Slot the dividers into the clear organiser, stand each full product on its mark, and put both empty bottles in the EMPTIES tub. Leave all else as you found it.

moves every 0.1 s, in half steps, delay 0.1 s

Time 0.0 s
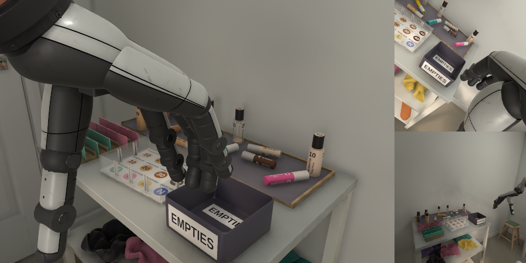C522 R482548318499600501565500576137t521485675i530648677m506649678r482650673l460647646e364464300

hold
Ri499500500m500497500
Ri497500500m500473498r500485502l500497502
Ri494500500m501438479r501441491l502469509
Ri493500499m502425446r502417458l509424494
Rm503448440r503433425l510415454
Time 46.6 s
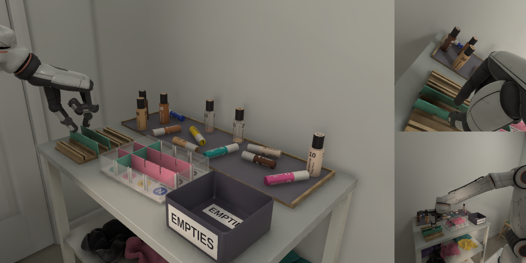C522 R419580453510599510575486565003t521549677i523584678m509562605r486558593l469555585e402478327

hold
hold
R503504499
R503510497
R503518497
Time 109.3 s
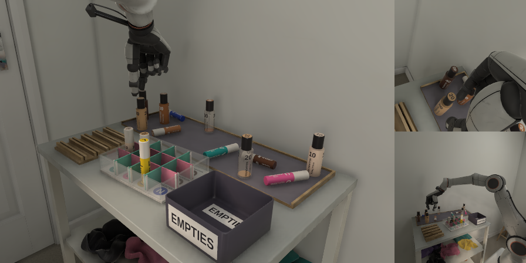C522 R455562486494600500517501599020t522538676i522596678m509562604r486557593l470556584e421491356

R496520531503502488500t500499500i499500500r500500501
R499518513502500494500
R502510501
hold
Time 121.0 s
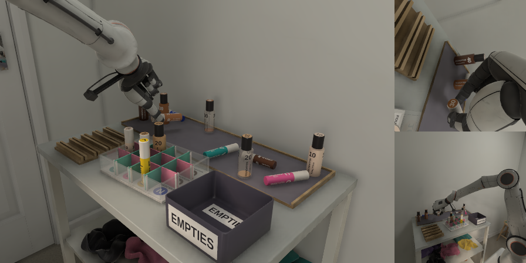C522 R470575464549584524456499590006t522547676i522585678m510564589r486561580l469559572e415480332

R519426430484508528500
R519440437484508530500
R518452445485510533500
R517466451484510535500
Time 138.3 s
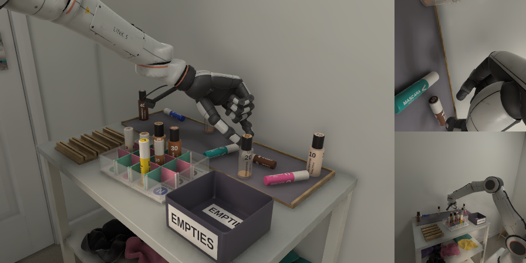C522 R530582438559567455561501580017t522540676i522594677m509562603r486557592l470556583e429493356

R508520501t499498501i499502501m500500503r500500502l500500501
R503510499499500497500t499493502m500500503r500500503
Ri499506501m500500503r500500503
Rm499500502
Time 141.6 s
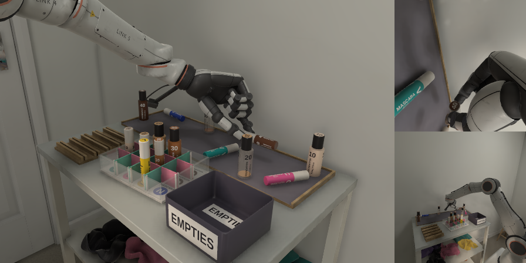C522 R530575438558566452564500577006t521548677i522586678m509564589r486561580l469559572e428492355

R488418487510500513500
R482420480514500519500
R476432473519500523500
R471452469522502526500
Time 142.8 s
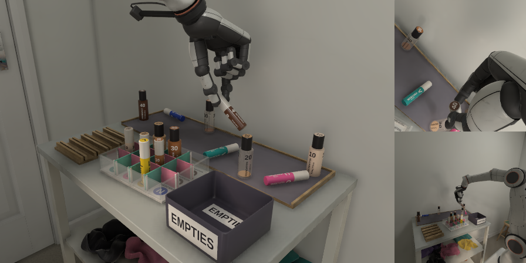C522 R511551424511599491564500577006t521548677i522586678m509564589r486561580l469559572e416479325

R472482467522500530500
R472484467522500530500
R471486469522500530500
R471488469520500530500
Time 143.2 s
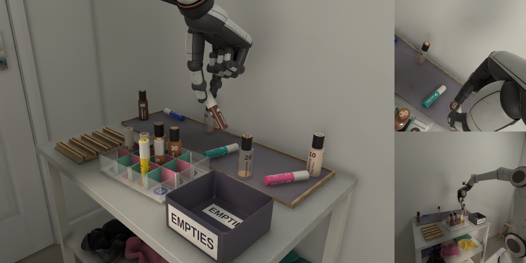C522 R502546418487599511564499577006t521548677i522586678m509564589r486561580l469559572e413478319

R471486469520500530500
R472488467522500530500
R471490469522500530500
R471494469522500530500
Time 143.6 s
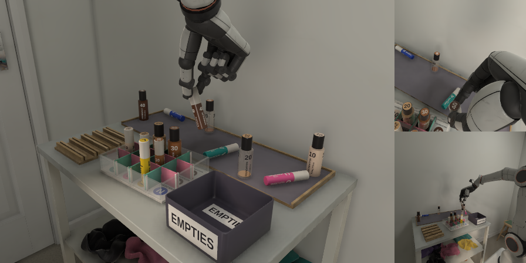C522 R496543414470592526564499577006t521548677i522586678m509564589r486561580l469559572e410477315

R471512471520498530500
R473534472519498529500
R478558478514500523500
R486572486511500515500
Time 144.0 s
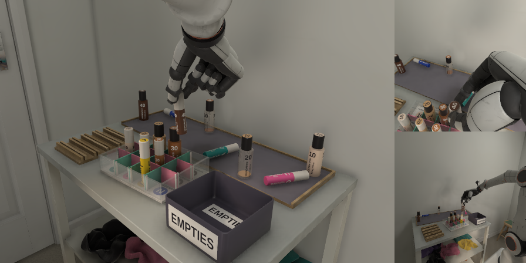C522 R490549409454580539564500577006t521548677i522586678m509564589r486561580l469559572e410477314

R492570493505500509500
R495560496500500504500
R497542497
R499526497499500502500
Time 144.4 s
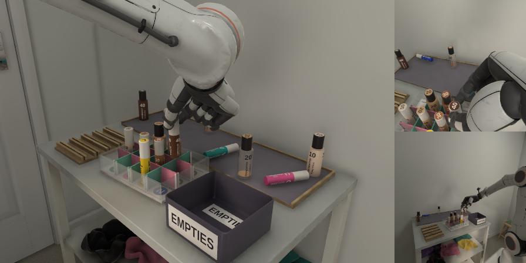C522 R488562408450577541564500577006t521548677i522586678m509564589r486561580l469559572e414478316

hold
R500504500
hold
hold
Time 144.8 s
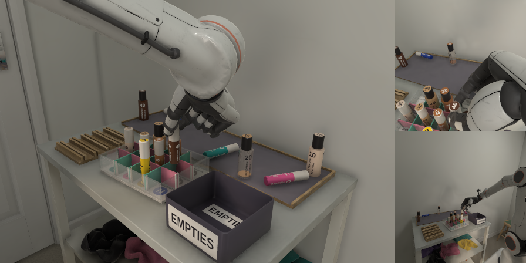C522 R488563408450576540564501577006t521548677i522586678m509564589r486561580l469559572e415478316

R501502498501498498500
R501510498501498496500
R503526499
R500542500
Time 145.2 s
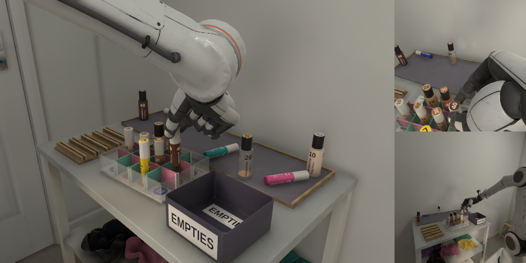C522 R489566408451577540563500578006t521548677i522586678m509564589r486561580l469559572e416478317

R500546500
R498540499
R501528498
R501518498
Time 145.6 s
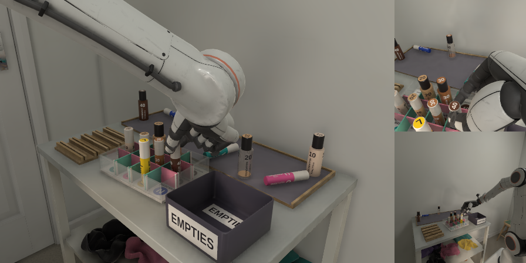C522 R489575408450577540563500578006t521548677i522586678m509564589r486561580l469559572e420479318

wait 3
Rt501509497i501492497
Rt500503499i500497499
R498500499t500499500i500501500
Rt500498500i500501500
Rt500498500i500501500
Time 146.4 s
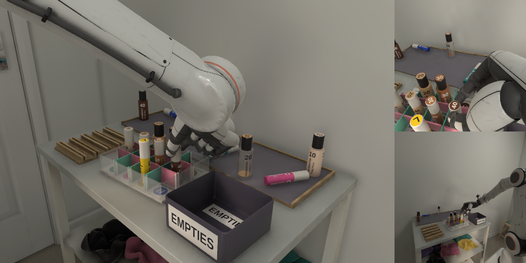C522 R489576408451577541563500578008t522547676i522588678m509564589r486561580l469559572e420479319

R498496499t500498500i500502500
R498490499t500494500i499506500m500499502r500499502l500499502
R500480500t500489500i499511500m500500503r500500505l500499504
R504462500498502499500t500489500m500498510r500499506l500498504
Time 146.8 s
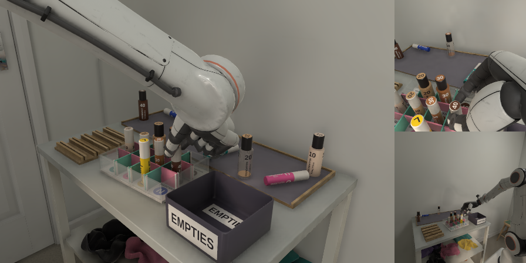C522 R489575408451577541563500578015t522542676i522592678m509563590r486560581l469559574e419479318

R513446501497504497500i500506500m500499506r500499504l502496505
R533436503494510493500i500502500m500499509r500496506l501497505
R553440506491516490500m499500508r500497506l501500503
R574458510486522486500r500498505l501500503
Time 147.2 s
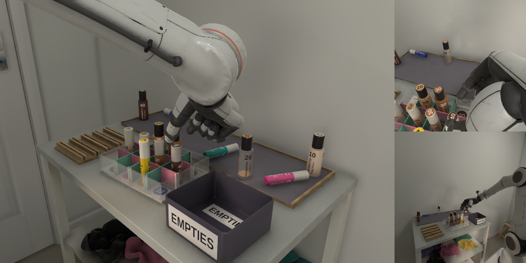C522 R495563409455580540567500574027t521533676i522600678m509562600r486557589l470555580e416478317

R587478513483528483500r500500503l501500503
R595490515483530483500r500501502
R597494515481530482500t500503500i500497500m500500501l500500502
R595496516481528484500
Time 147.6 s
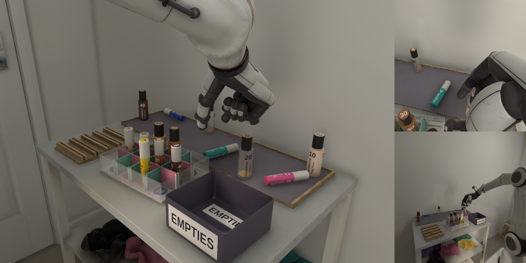C522 R515560411472589537581501559028t521532676i522601678m508562605r486557593l470555583e420479320

R597496517481530484500t500501500
R597498517479530483500t500501500i500497500
R597498517478530485500t500505499i500494499m500501497r500500498l500501498
R598498518477530487500t499500500i500499500m500501500r499500500l500501500
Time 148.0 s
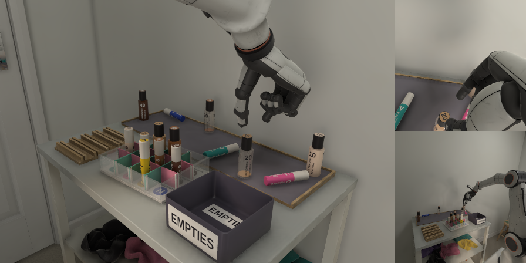C522 R537560414488596526591501540023t522535676i522597678m509561605r486557593l470555584e431483328

R597498517477530488500t500504499i500496499m500500499r500500499l501500500
R594500518476528490500t500499500i499501500m500500502r500500501l501500502
R590504517478528491500t500502500i500497499m500500501l501500500
R576514513481524493500t500505500i500493499m500500497r500500497l500501497
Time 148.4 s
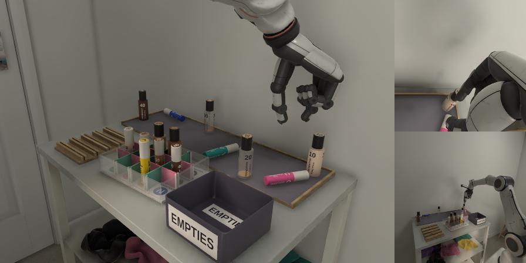C522 R562560418498600508599501517020t521538676i522595678m509562605r486557593l470556584e446494342

R558520510485518494500t500500501i500500501m500500501r500500501l500500501
R535522505489510496500t500501500i499500500m500500501r500500501l500500501
R514520501t500497501i499504501m500500503
R503510499
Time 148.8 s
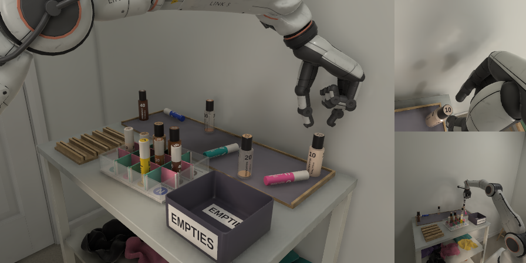C522 R570564419500600500600500509017t521540676i522594678m509561604r486557594l470556584e454503349

hold
Rt500499500
hold
R499500502
R498506506500502500500
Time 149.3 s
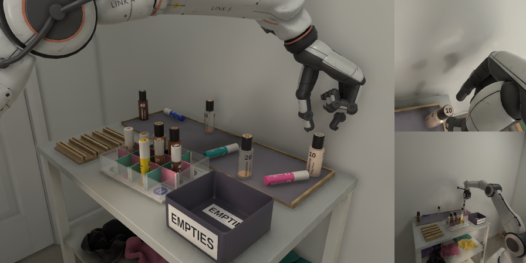C522 R571565419501600500600499509020t521538677i521596678m509561605r486557593l470556584e454503349

R497514507499502502500
R495526507
R496534505t500504500i500495500
R497528501t500509500i500493500
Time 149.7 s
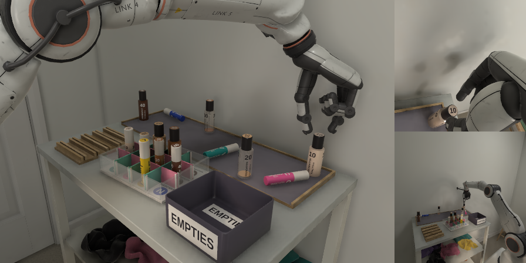C522 R570569420500600500600500508020t521538677i521596679m509561605r486557593l470556584e455504350

R498518499t500506500i500493500
Rt500505500i501493500
R498500499t500500499i500497499
Rt500505499i501493498m500500499r500500499
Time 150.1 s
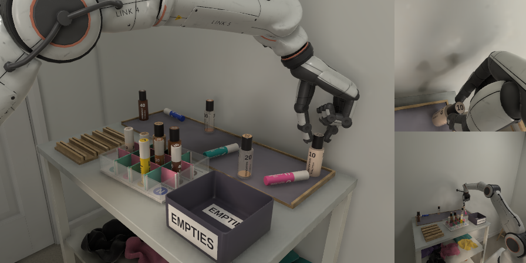C522 R570573420500600500600500508009t522545677i522588679m509561605r486557593l470556584e455504350

Rt500510497i501490497m500500496r500500496l501500496
Rt501514496i502488496m500499495
Rm500500495r500500496l501501496
Rm500500495r500500496l501501496
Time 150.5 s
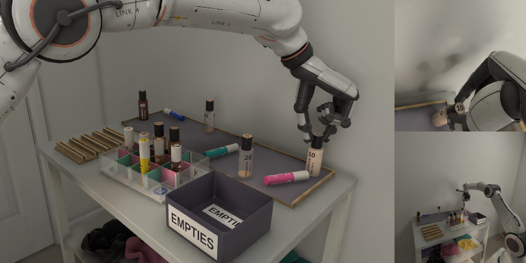C522 R570573420500600500600500508007t521546676i522586678m509561601r486557589l470556580e455504350

Rt501512497m500500495r500500496
Rm500500496r500501496l500501497
Rm500500496r499501496l500501497
R499494497m500500496r499501496l500501497
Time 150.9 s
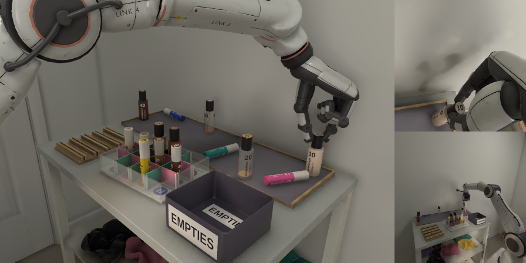C522 R570573420500600500600500508007t521546676i522586678m509562596r486558585l470557576e455504350

R499486497m500500496r499501496l500501497
R488474502
R472466506500498500500t502512497m500501497r500502498l500501498
R448464511500496500500
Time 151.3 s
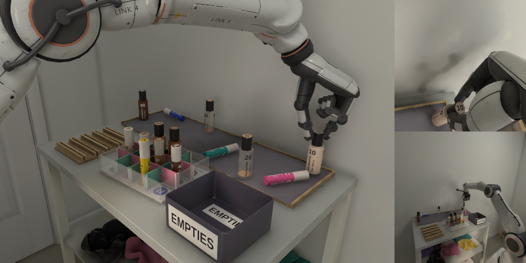C522 R568569421500600500600500509007t521546676i522586678m509562591r486559580l469559573e453502349

R428468514500494500500m500502498r500502499
R413468519500494500500
R406466520500494500500
R401468521499492502500
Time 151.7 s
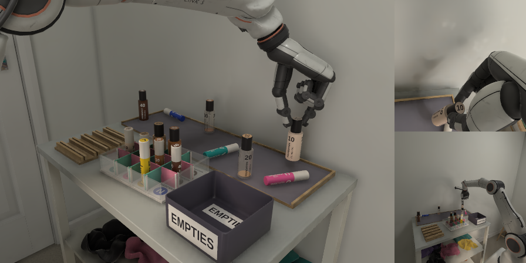C522 R552563425501600501599499512008t522546676i522586678m510564589r486561579l469559572e441492345

R401468521499492502500
R399468522499492502500
R399468522499492502500
R399468522499492504500
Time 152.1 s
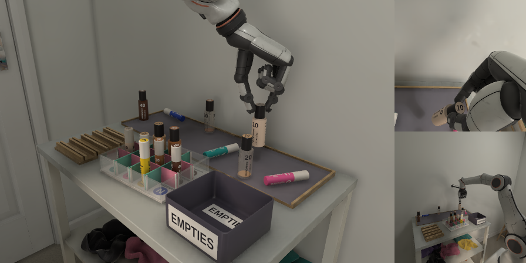C522 R531556430501600501598499518008t522546676i522586678m510564589r486561579l469559572e428485340

R399466522499492504500
R400468523499492502500
R399468522499492502500
R399468522499492502500
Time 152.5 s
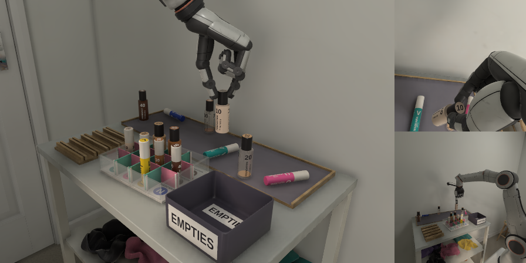C522 R509550435501600500597499524008t522546676i522586678m510564589r486561579l469559572e419482335

R399468522499492504500
R399470522499492504500
R401470521501492503500
R404484520501492503500
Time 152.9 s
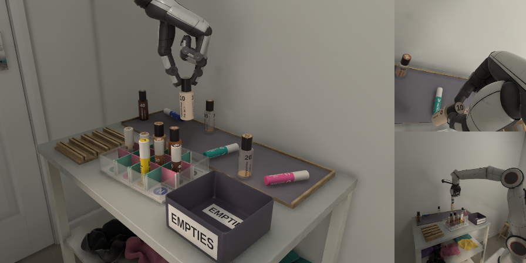C522 R487543440501600500596499529008t522546676i522586678m510564589r486561579l469559572e412480331

R410506520499492504500
R424530517499494502500
R445550513499496502500
R467562508
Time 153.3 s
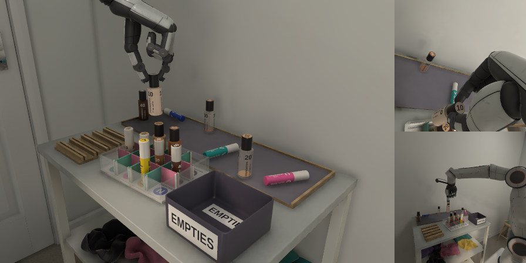C522 R469547444501600500594499534008t522546676i522586678m510564589r486561579l469559572e409479329

R484560502501498503500
R494548500
R496530499
R499516497
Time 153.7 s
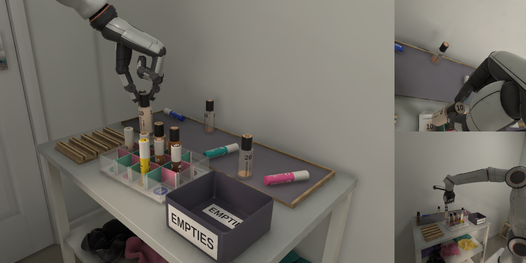C522 R465559445500600500594500535008t522546676i522586678m510564589r486561579l469559572e409479330

hold
hold
hold
hold
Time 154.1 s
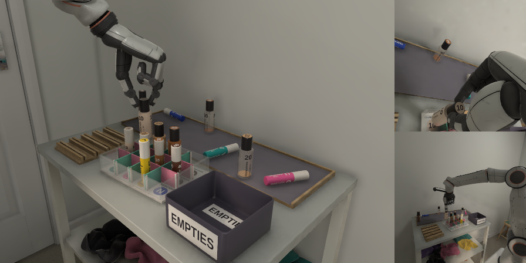C522 R465560445500600500594500535008t522546676i522586678m510564589r486561579l469559572e409479330

R501498496498500499500
R500504496497498497500
R500524496
R501542498
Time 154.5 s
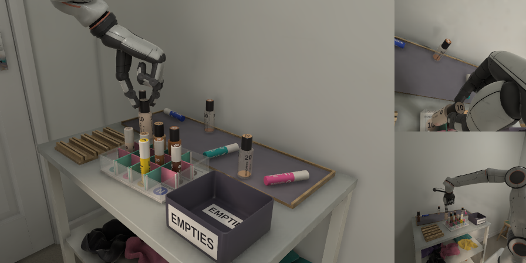C522 R465562445502600499593499536008t522546676i522586678m510564589r486561579l469559572e409479331

R501548498
R499542497
R499528497
R501516498
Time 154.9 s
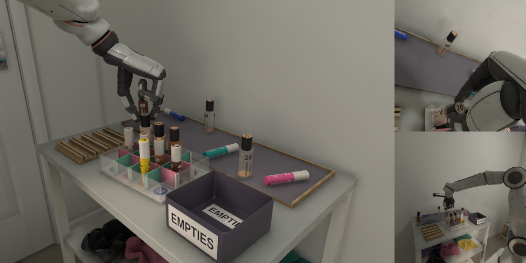C522 R465572445502600498593499536008t522546676i522586678m510564589r486561579l469559572e409480333

R501506498
hold
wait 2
Rt501506499i501494499
R501496496t499500500i500499500
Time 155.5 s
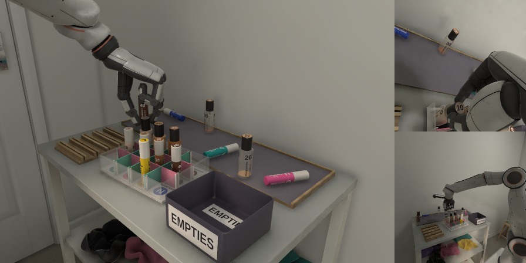C522 R465573445502600499593499536008t522546676i522586678m510564589r486561579l469559572e410480333

Rt500499500i500501500
Rt500498500i500501500
Ri500502500
R498496499t500498500i499503500
